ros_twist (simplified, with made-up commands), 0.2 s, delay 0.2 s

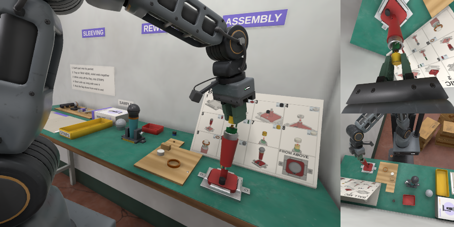R 393 -339 218, 25 -26 -93, 71 70 -1, 21. Base. Camera -63 -305 319, 92 31 -25, 34 -94 7

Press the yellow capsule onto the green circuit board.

twist: {linear: {x: 0.000, y: -0.001, z: -0.026}, angular: {x: 0.00, y: 0.00, z: 0.00}}
gripper: {position: 0.000}
cmd_vel: {linear: {x: 0.000, y: 0.000}, angular: {z: 0.00}}
